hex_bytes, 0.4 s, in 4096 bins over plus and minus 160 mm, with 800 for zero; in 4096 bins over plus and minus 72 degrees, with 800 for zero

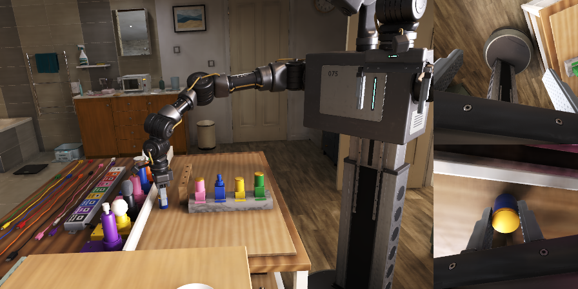R -227 537 1047, 0 100 0, -34 0 94, 33. L 377 147 692, 0 100 0, -80 0 59, 110. Base. Camera 580, -2 30 95, 100 5 0

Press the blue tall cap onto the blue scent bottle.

7C47E94C27FF80273BFFA800800800800800800000800800800
